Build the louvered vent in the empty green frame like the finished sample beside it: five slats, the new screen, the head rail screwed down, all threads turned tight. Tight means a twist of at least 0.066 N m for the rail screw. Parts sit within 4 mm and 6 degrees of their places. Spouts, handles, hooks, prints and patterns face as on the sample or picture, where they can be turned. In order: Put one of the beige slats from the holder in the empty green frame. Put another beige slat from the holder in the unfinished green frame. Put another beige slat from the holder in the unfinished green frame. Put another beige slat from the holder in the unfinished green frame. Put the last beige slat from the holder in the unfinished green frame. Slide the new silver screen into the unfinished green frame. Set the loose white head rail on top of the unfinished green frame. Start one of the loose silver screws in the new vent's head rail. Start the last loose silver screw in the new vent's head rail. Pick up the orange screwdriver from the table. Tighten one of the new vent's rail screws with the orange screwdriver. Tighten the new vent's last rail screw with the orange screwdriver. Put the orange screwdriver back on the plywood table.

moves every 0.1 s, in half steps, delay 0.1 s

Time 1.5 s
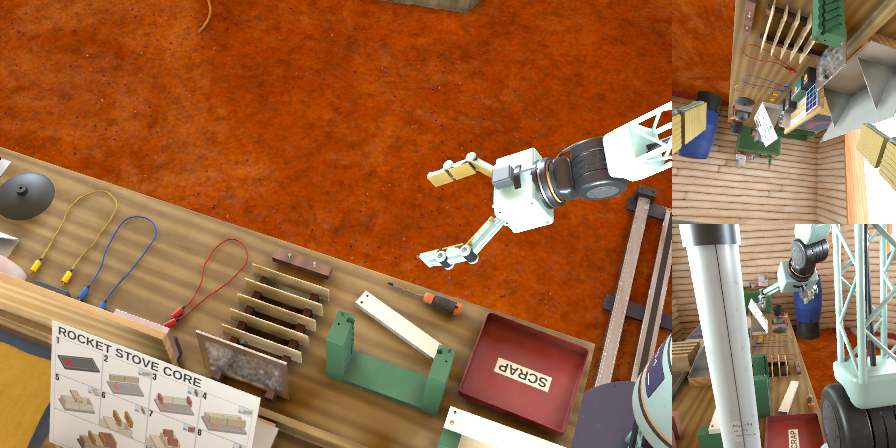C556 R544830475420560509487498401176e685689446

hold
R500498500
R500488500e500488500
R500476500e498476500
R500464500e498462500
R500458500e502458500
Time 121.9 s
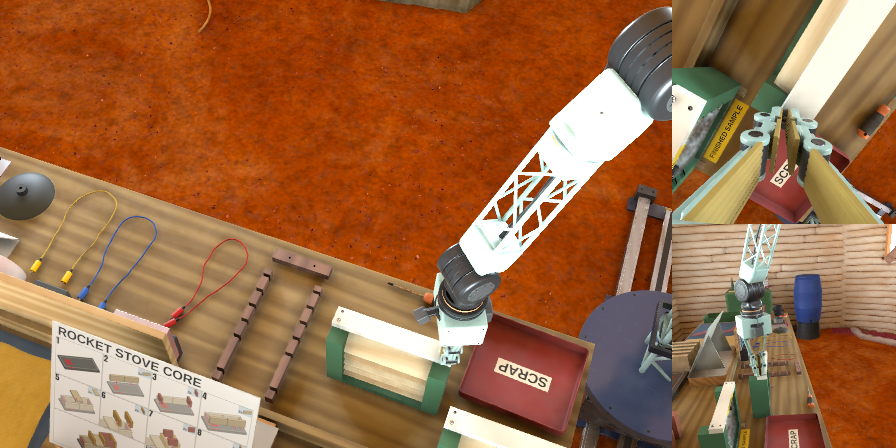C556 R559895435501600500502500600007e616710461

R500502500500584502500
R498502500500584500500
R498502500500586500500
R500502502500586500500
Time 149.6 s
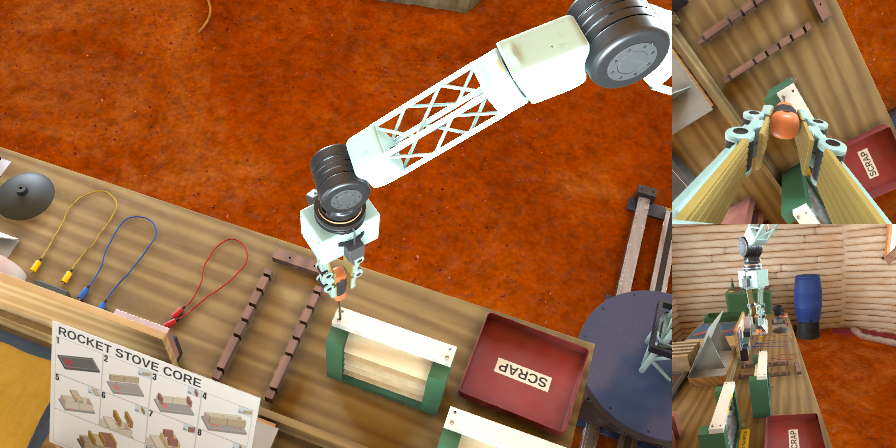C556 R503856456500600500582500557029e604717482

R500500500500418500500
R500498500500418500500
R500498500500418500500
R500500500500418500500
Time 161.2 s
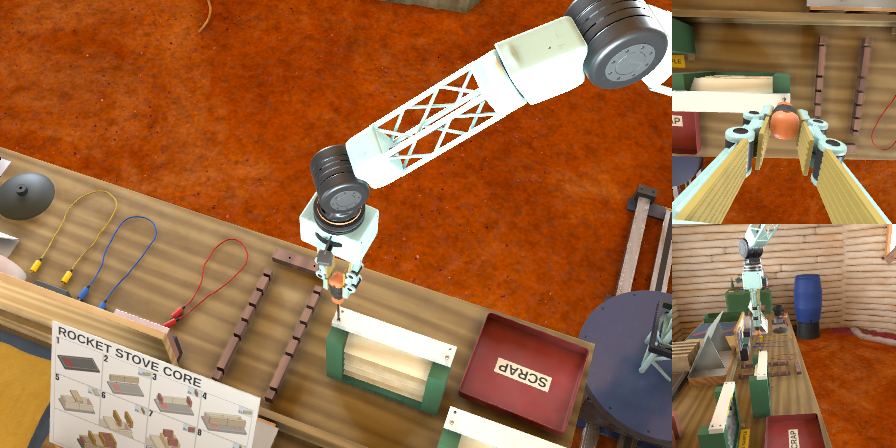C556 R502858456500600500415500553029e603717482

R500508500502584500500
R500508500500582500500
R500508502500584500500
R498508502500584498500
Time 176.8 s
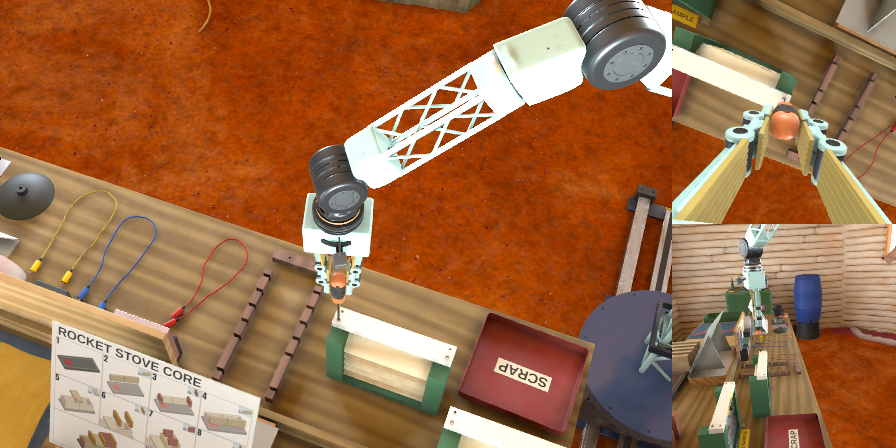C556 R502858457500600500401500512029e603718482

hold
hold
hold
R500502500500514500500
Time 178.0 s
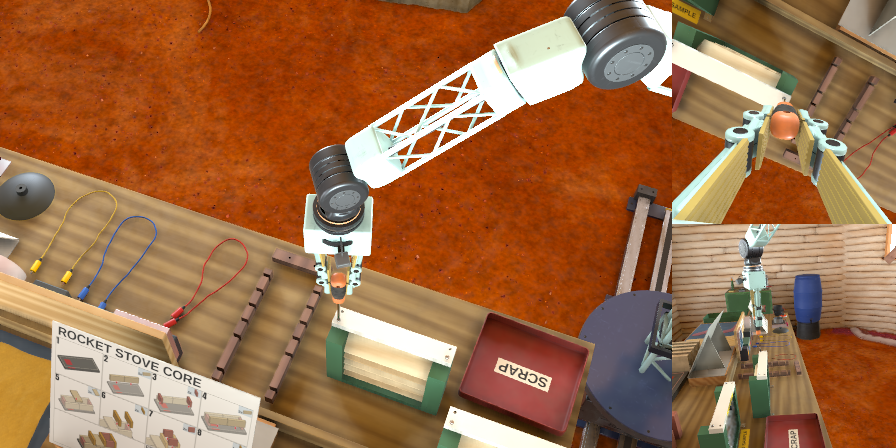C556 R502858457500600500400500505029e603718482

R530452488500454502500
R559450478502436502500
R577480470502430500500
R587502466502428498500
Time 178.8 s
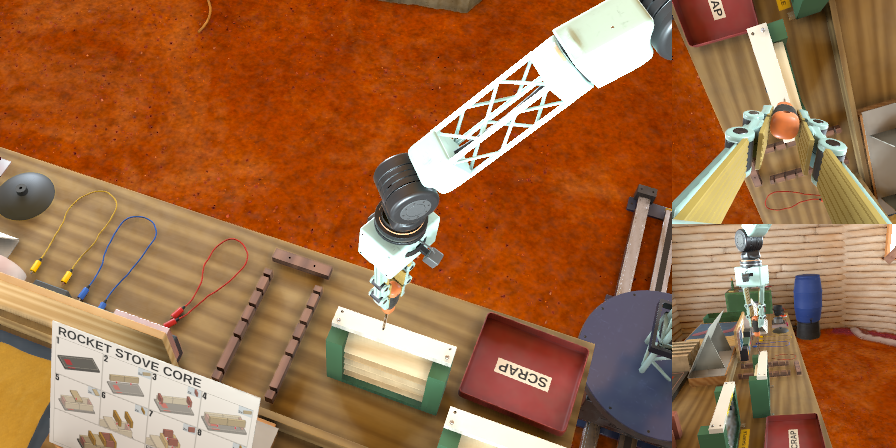C556 R529851447498600500433499425029e620698477

R587498466501426496500
R587498468501426496500
R587502468501428496500
R580514471499434496500
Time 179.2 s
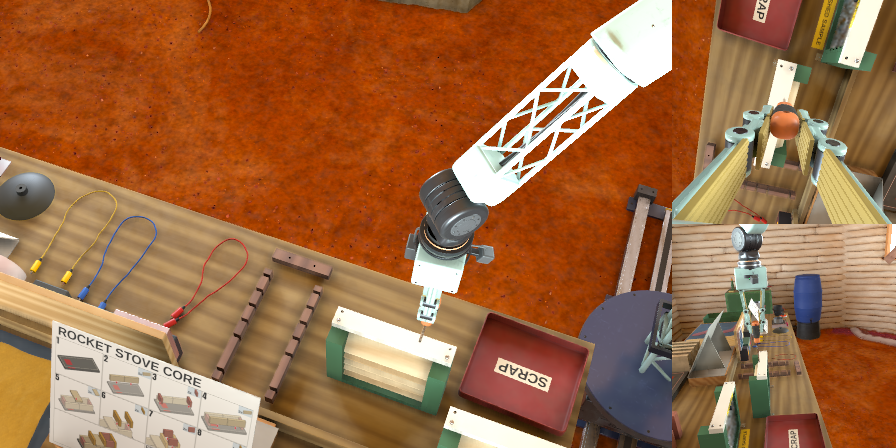C556 R548851440498600501482500402029e630689473

R568526474499444496500
R539526484499466496500
R513514493
R500506500
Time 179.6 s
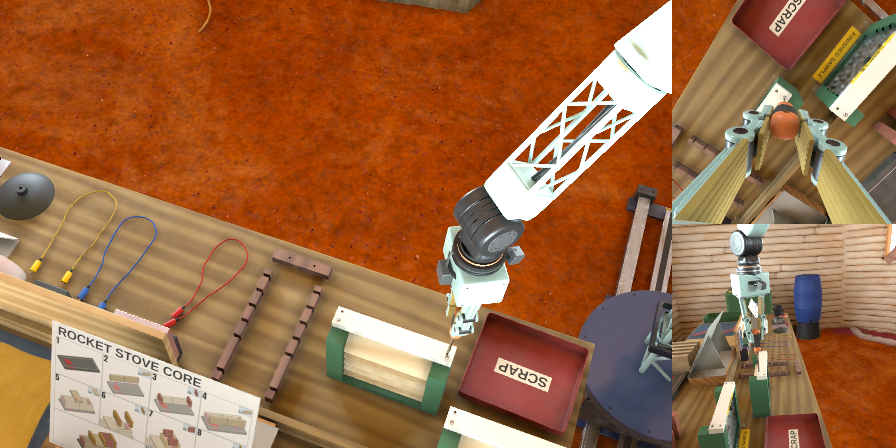C556 R560855435498600500515500401029e635686469

R498504500500500498500
R500500500
hold
hold
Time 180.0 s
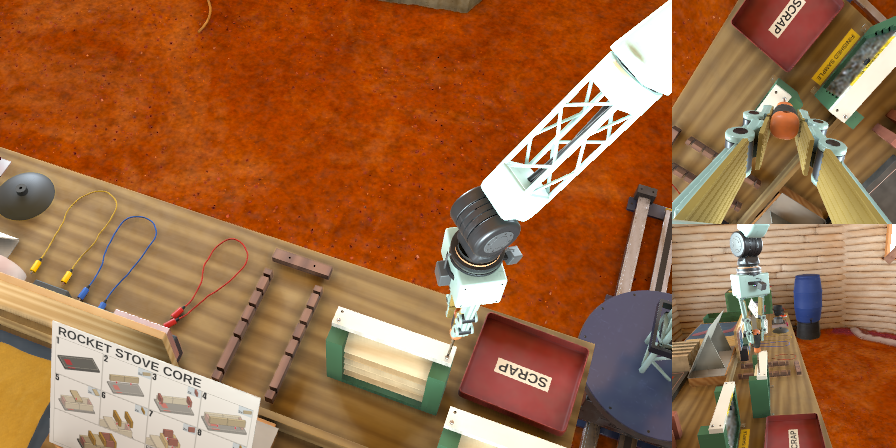C556 R559856435500600500515500401029e634686469

R500502500
hold
R498508498500502500500
R500512498500506500500
R500512498500534500500
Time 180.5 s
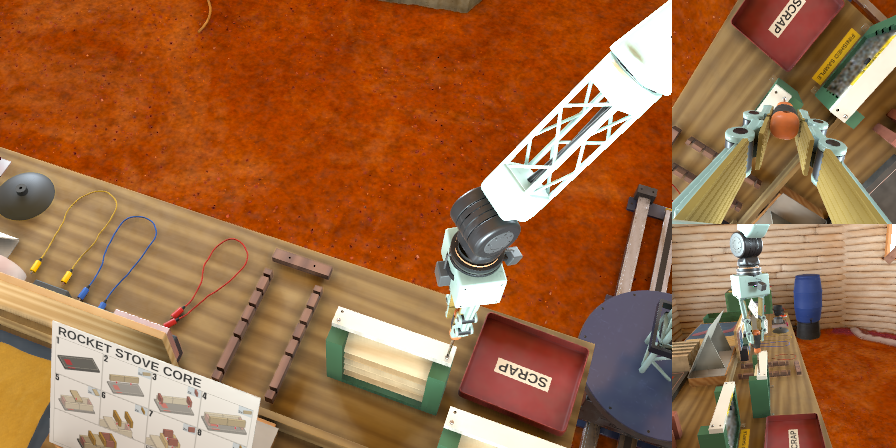C556 R559857435500600500515500401029e634687469

R500508500500564500500
R500508500500580500500
R500508500500584500500
R500508500500584502500
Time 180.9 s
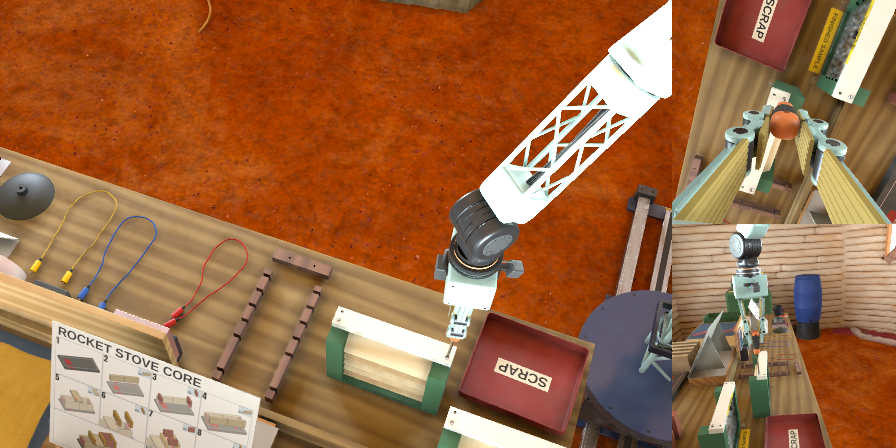C556 R559857435500600500476500403029e633687469

R500508500500582502500
R500508500498582500500
R498508502498584500500
R500506502498584500500
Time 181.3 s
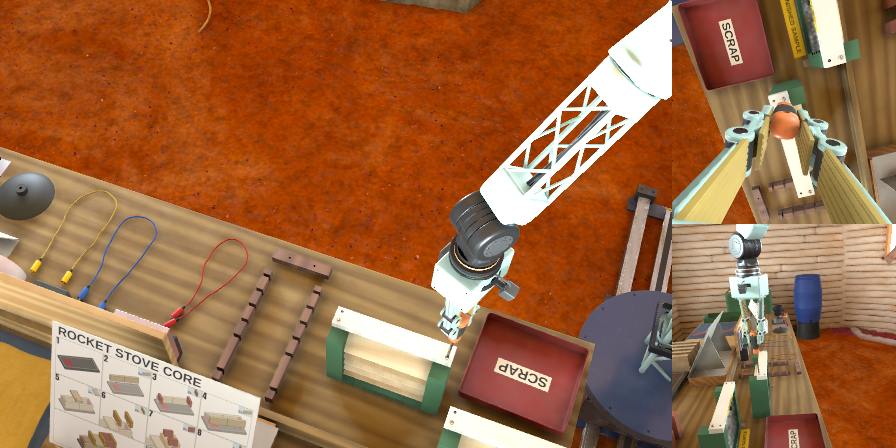C556 R559857435500600500425500434029e633687469

R500506500500584500500
R500506500500582500500
R500506500500582500500
R500506500500584500500
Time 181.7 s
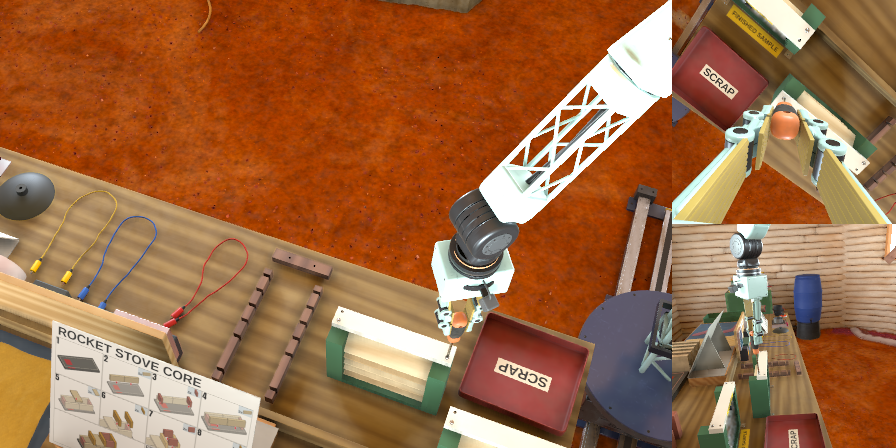C556 R559857435500600500401500488029e633687469

R500506500500584500500
R502506500500582500500
R502506500500582500500
R500506500500584500500
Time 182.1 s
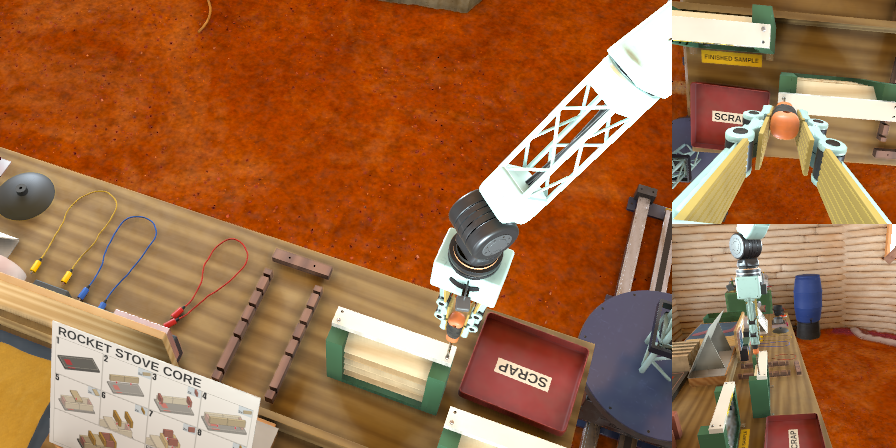C556 R559857435500600500412500547029e633687469

R500508500500584500500
R500508502498582500500
R500508502498582500500
R500508500500584500500
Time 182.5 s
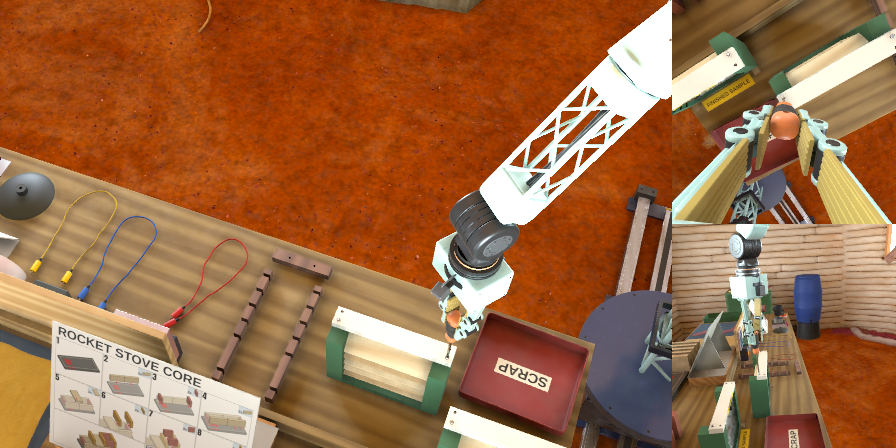C556 R559857435499600500455500589029e633687469

R500508500500584500500
R502508500500582500500
R502508502498582500500
R500508500498584500500
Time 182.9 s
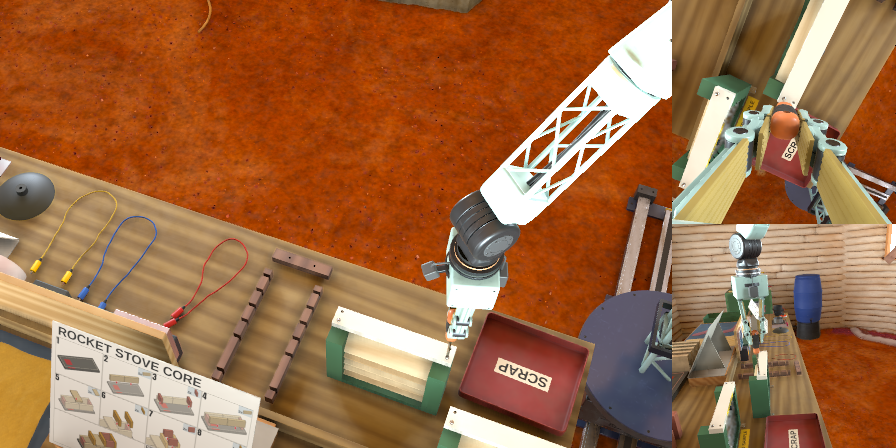C556 R559857435499600500514500599029e634687468

R500508500500584500500
R500508500500582500500
R500508500498582500500
R500508502498584500500
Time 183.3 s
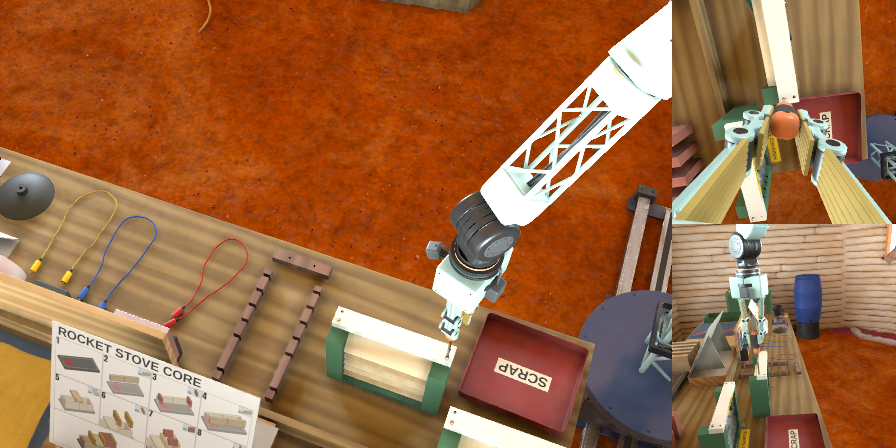C556 R559857435499600501562500578029e634687468

R500508500498584500500
R500508500498582500500
R500508500498582500500
R500508500498584500500
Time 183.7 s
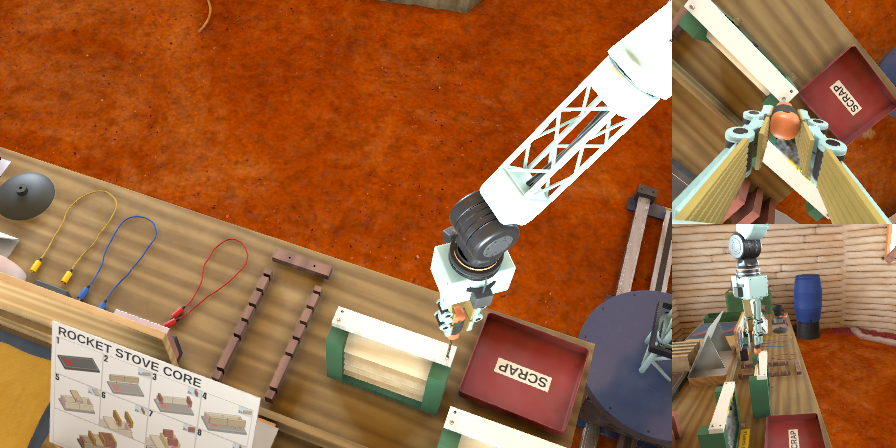C556 R559857435499600501598500522029e633687468

R500508500498584500500
R500508500498584500500
R500508500498582500500
R500508500498582500500
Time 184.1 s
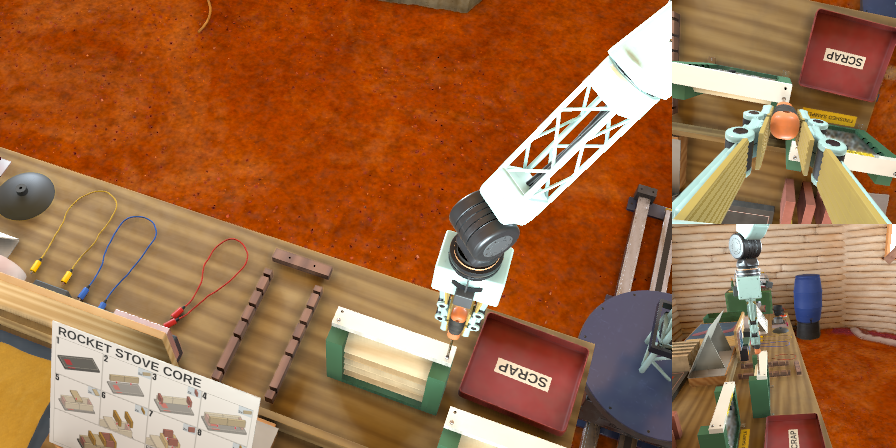C556 R559857435500600501592501461029e633688468

R500508500498574502500
R500508500498544502500
hold
hold
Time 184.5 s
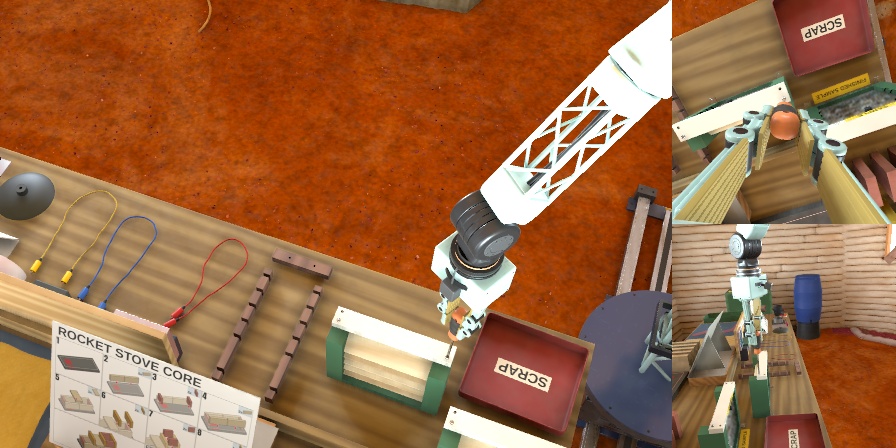C556 R559857435499600500564501423029e633687469

hold
R500500500
R500492500500494500500
R500490500500466500500
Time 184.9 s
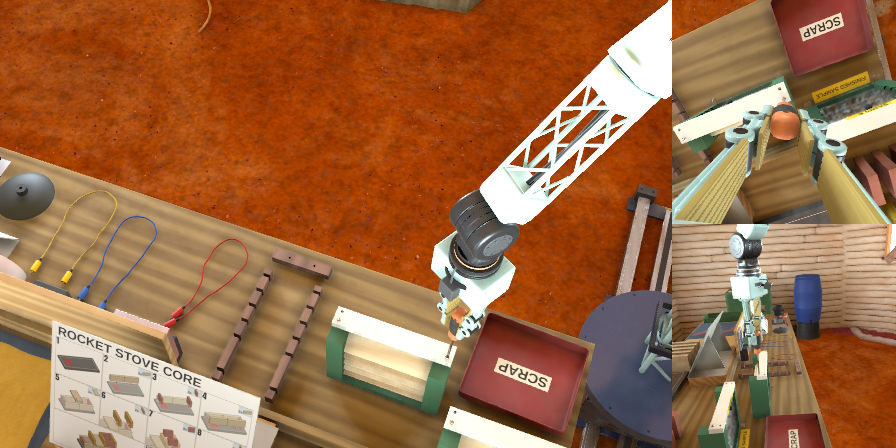C556 R559857435500600500563500422029e633687469

R500494500500436500500
R500500500500420500500
R500500500500418500500
R500500500500418500500
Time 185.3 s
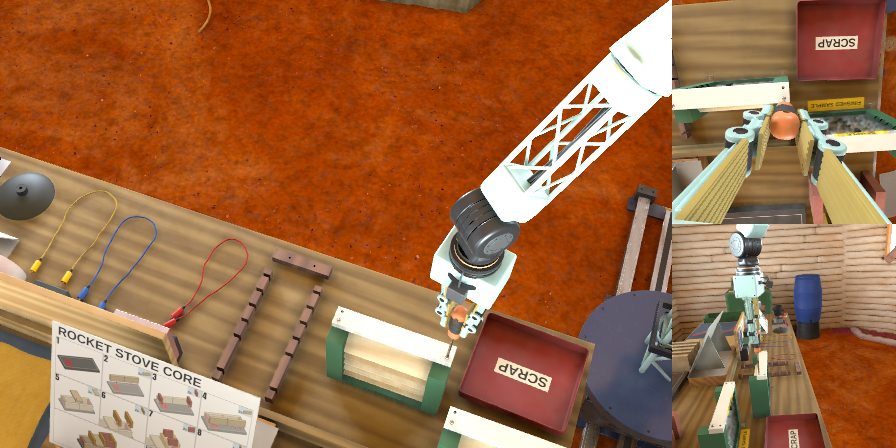C556 R559856435500600500588500453029e634687469

R500500500500418500500
R500500500500418500500
R500498500500418500500
R500498500500418500500
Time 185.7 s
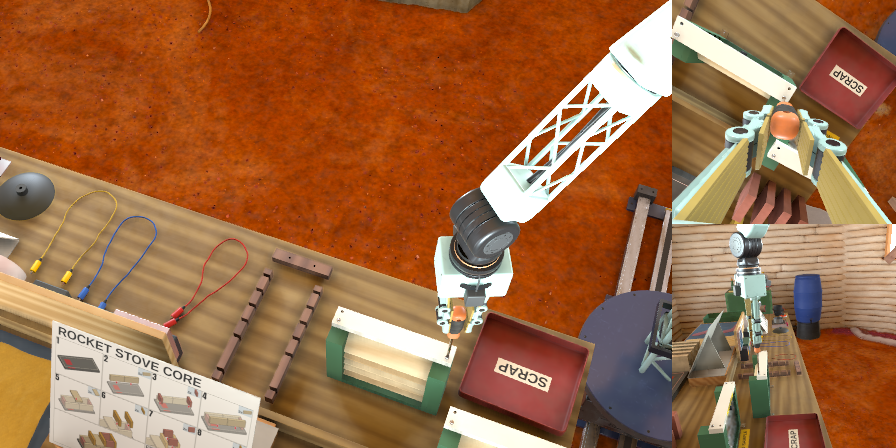C556 R559856435500600500599500511029e634687469

R500500500502418500500
R500500500502418500500
R500500500500418500500
R500500500500418500500
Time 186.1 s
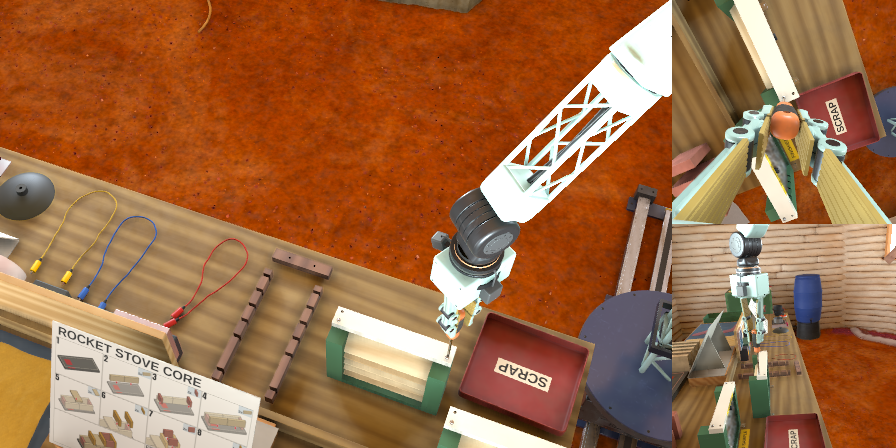C556 R559856435500600500575500566029e634687469

R500500500500418500500
R500500500500418500500
R500500500500418500500
R500500500500418500500
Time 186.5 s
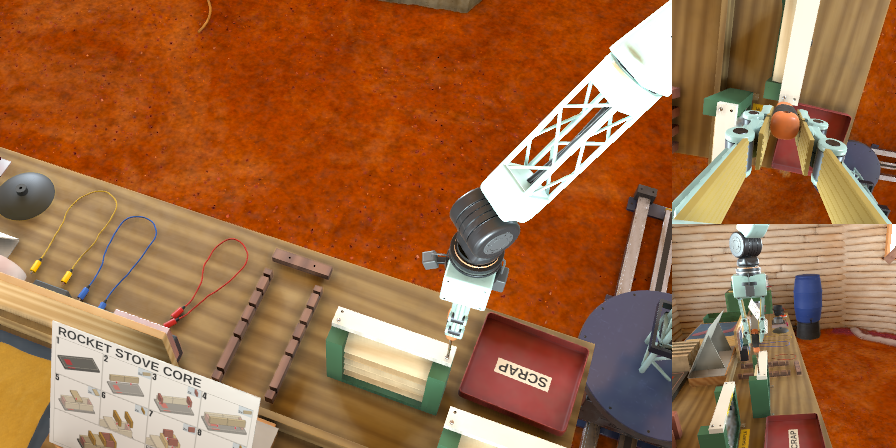C556 R559856435500600500524500597029e634687469

R500500500500418500500
R500500500502418500500
R500500500502418500500
R502500500500418500500
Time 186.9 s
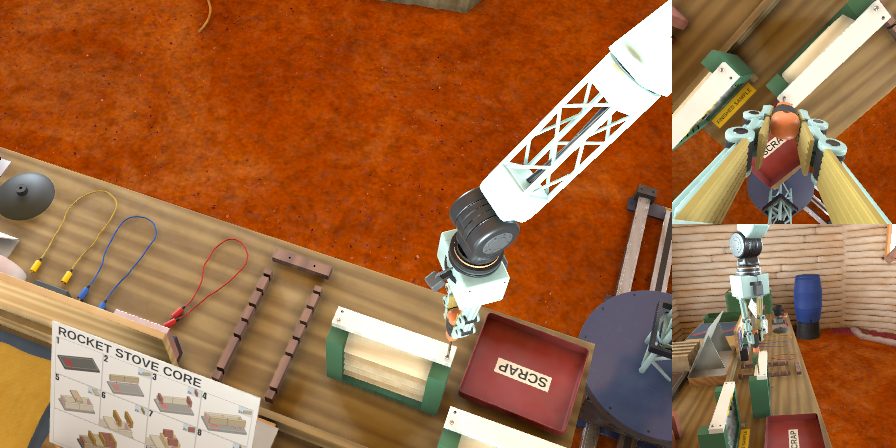C556 R559856435500600500464500593029e634687469

R500500500500416500500
R500498500500416500500
R500498500500418500500
R500500500500418500500
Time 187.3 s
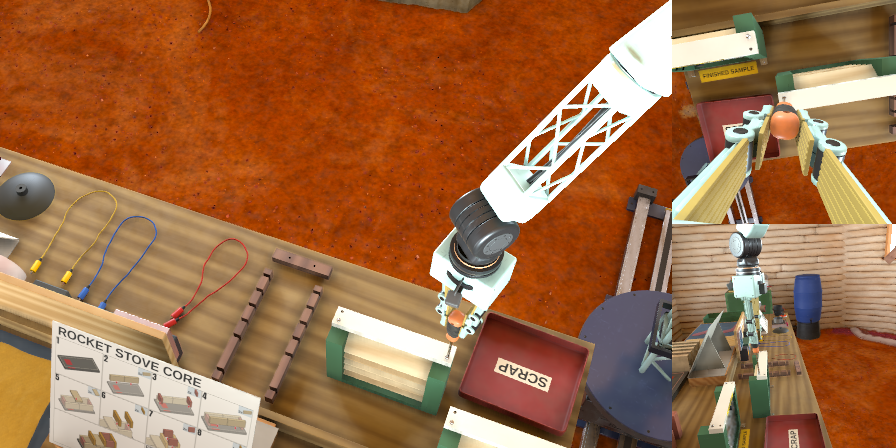C556 R559856435500600500417500555029e634687469

R500500500500418500500
R500500500500418500500
R500500500500418500500
R500500500500418502500
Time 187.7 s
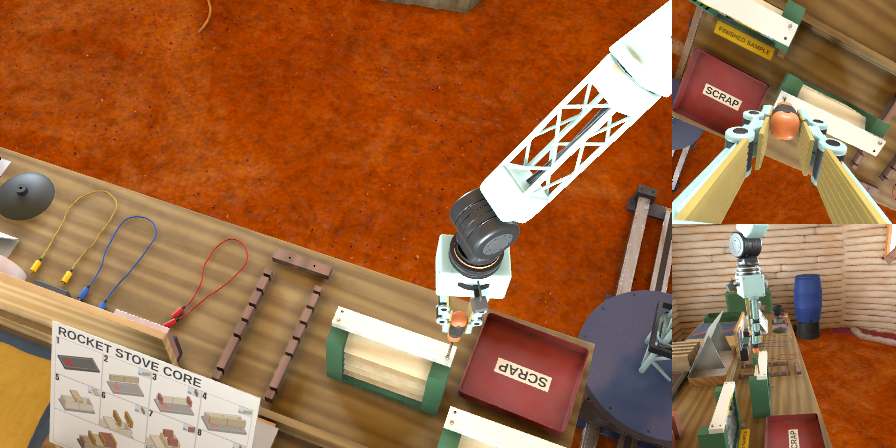C556 R559856435500600500400500498029e634687469

R500500500500418500500
R500498500500420500500
R500498500500444500500
R500500500
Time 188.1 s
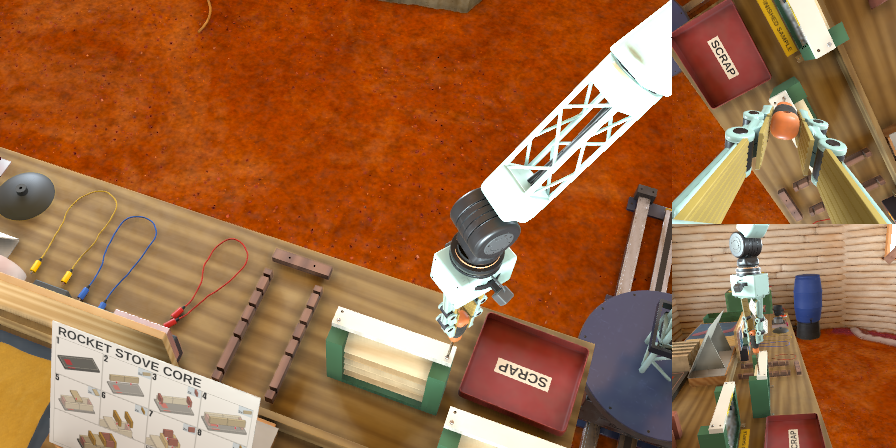C556 R559856435500600500419500441029e634687469

R500500500500496500500
hold
hold
hold
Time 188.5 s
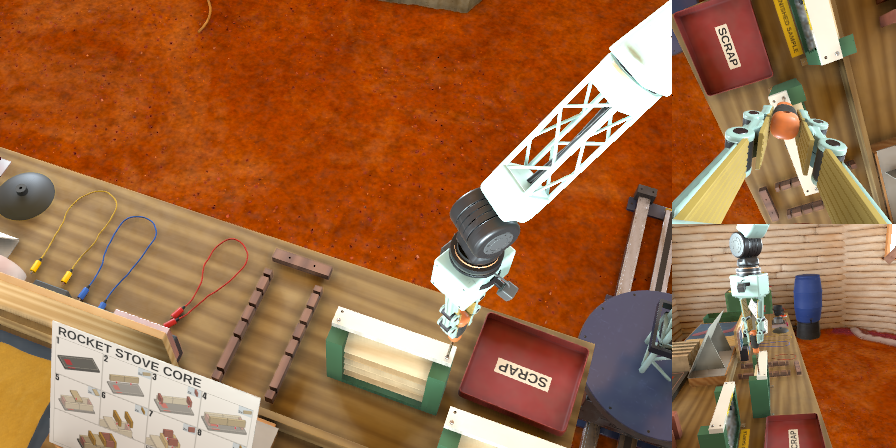C556 R559856435500600500426500433029e634687469

R502502502
R502508502
R500512500500504500500
R498510500500532500500
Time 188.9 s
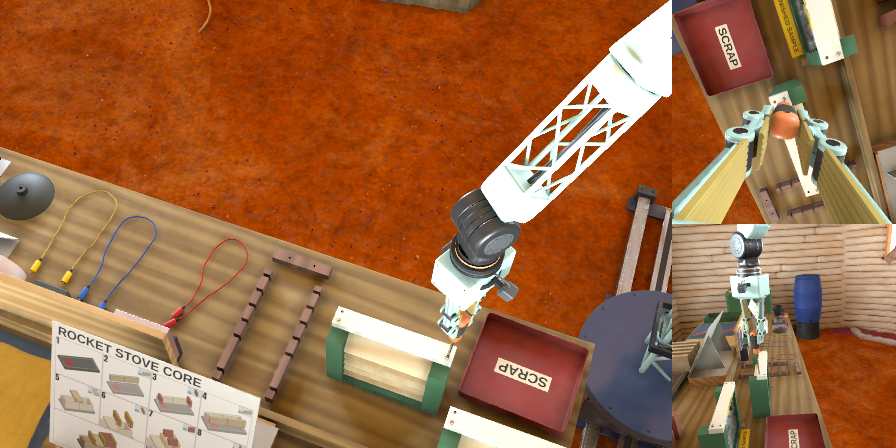C556 R559857435499600500425499434029e634687469

R500506500500564500500
R500506500500580500500
R500506500500584500500
R500506500500584500500
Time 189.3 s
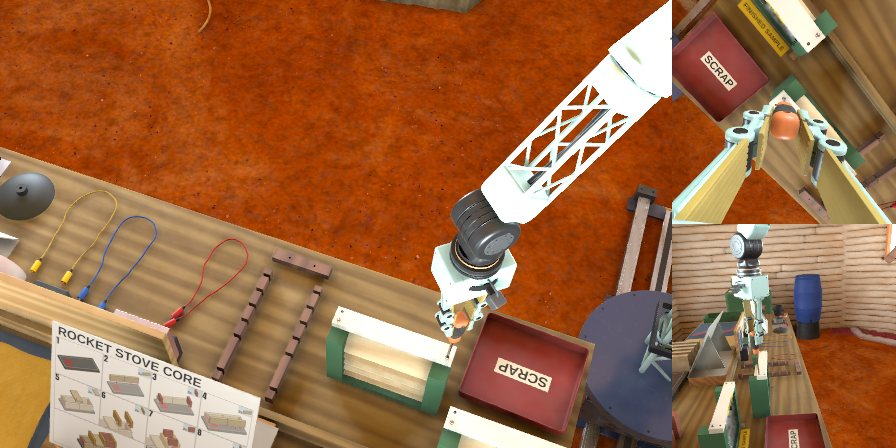C556 R559858435499600500404499473029e634687469

R500506502500584500500
R500506502500584500500
R500506500500584498500
R500506500500584498500
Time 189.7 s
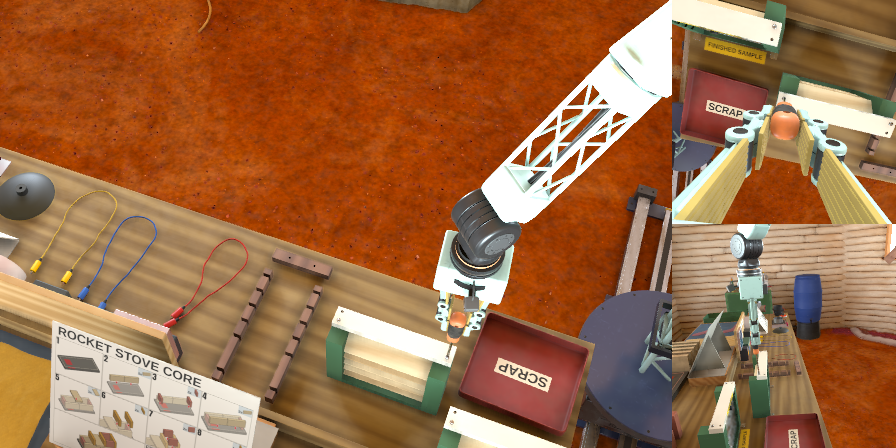C556 R559858435499600499406499533029e634687469

R500506500500584500500
R502506500500582500500
R500506500500582500500
R500506500500584498500
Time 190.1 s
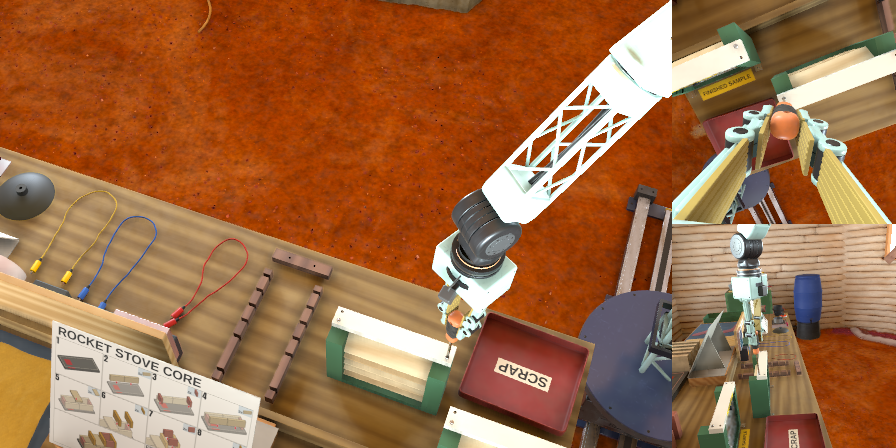C556 R559858435499600500441499581029e634687469

R500506500500584498500
R500506502500584500500
R500506500500584500500
R500506500500584500500
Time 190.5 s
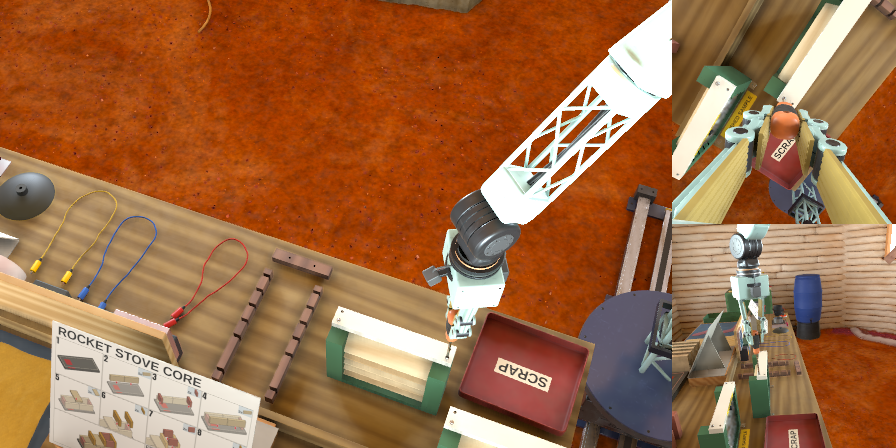C556 R559858435499600500499500600029e634687469

R500506500500584498500
R500506502498582500500
R502506502498582500500
R500506500500584500500
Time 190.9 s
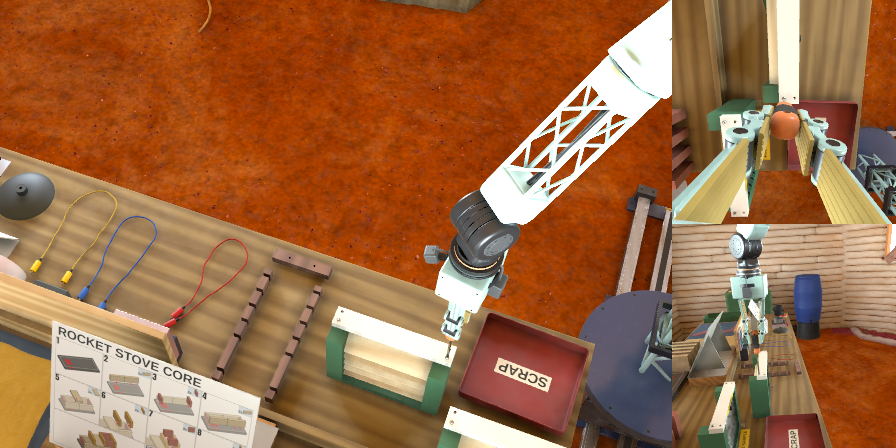C556 R559858435499600500556501583029e633687469

R500506498500584498500
R500506500500584498500
R500508502498584500500
R500508502498584500500
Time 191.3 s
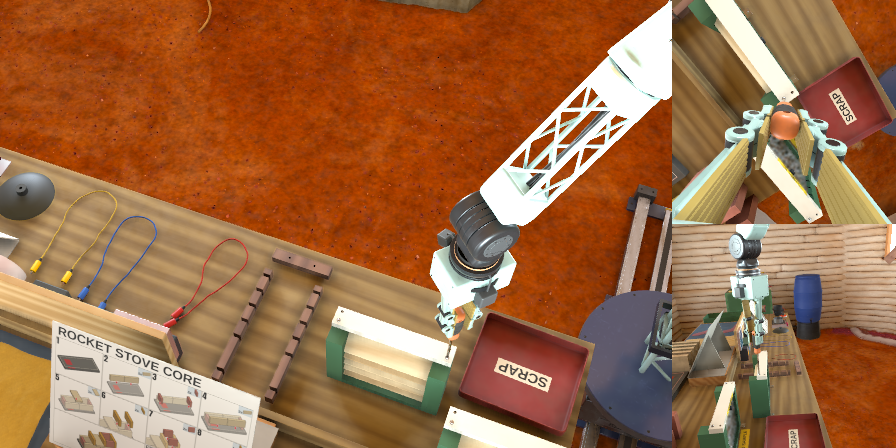C556 R559858435499600500593500536029e633687468

R500508500500584500500
R500508500500584500500
R502508500500584500500
R500508500498582500500
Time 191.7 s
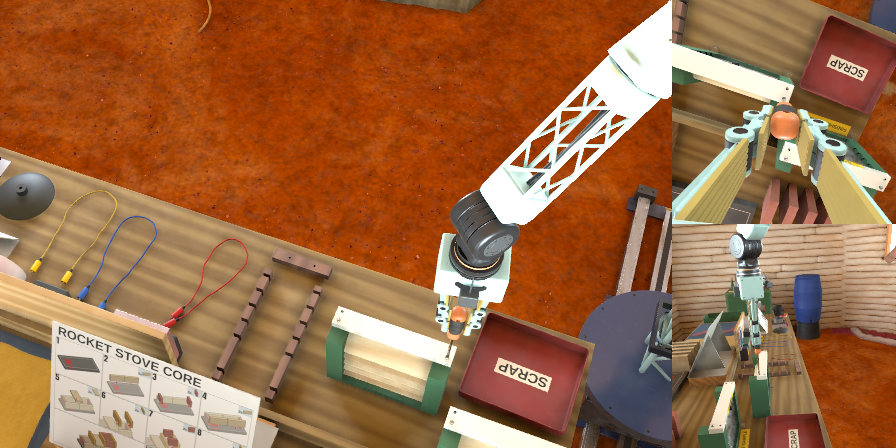C556 R559858435499600500597501475029e633687469

R500508500498582500500
R500508500500582500500
R500508500500556500500
R500508500500524500500
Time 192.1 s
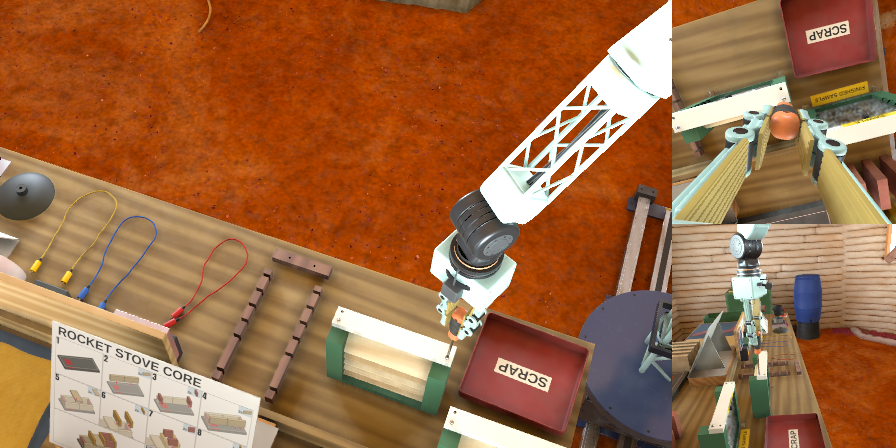C556 R559858435500600500567500426029e633687469

hold
hold
R500498500
R500492500500494500500
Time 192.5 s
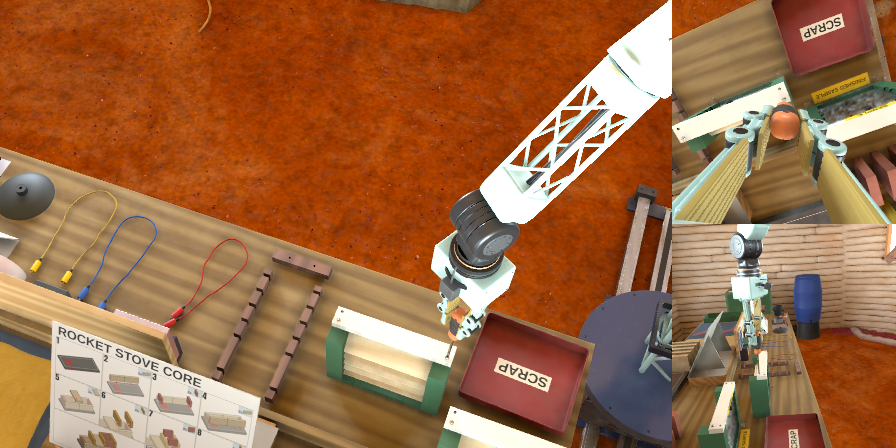C556 R559858435500600500564500423029e633687469

R500490500500466500500
R500494498500436500500
R500500498500420500500
R500500498500418500500
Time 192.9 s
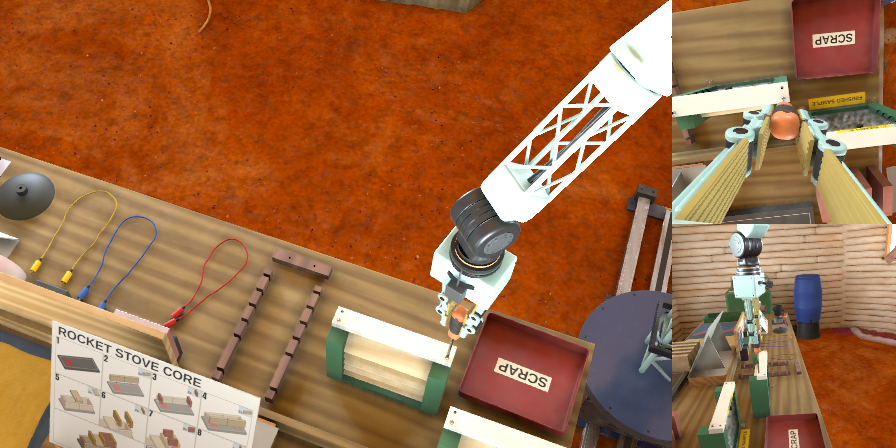C556 R559856435500600500585500447029e634687469

R500498500500418500500
R500498500500418500500
R500500500500418500500
R500500500500418500500
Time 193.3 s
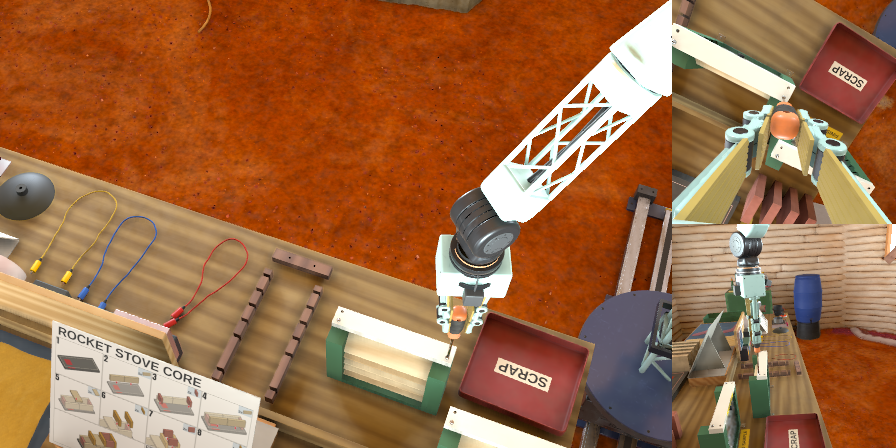C556 R559856435500600500600500505029e634687469

R500500500502418500500
R500500500502418500500
R500500500500418500500
R500500500500418500500
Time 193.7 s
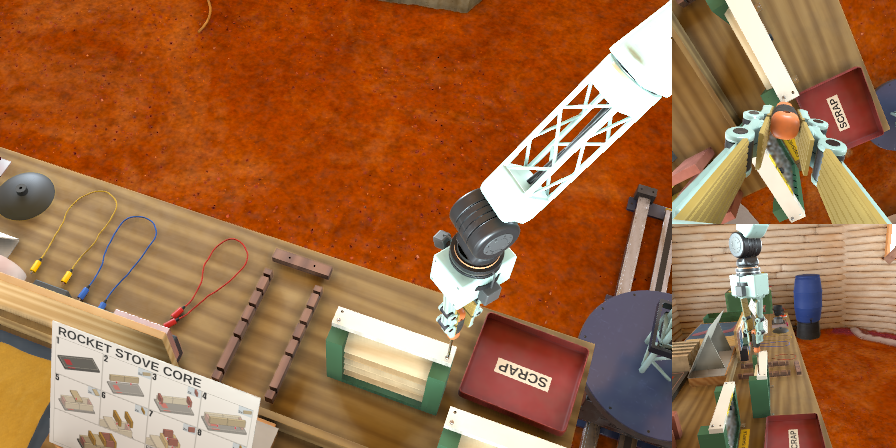C556 R559856435500600500579500561029e634687469

R500500500500418500500
R500500500500418500500
R500500500500418500500
R500498500500418500500
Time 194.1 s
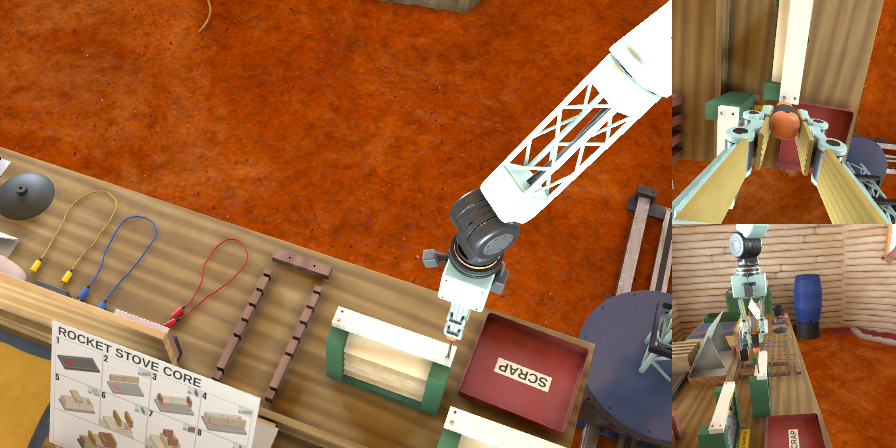C556 R559856435500600500530500595029e634687469

R500500500500418500500
R500500500500418500500
R500500500500418500500
R500498500500418502500
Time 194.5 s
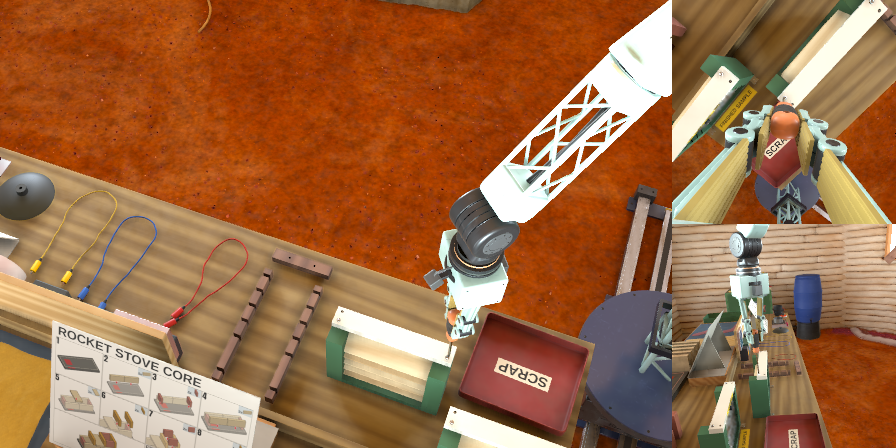C556 R559856435500600500470500595029e634687469

R500500500500418502500
R502500500502416500500
R500500500502416500500
R500500500502418500500
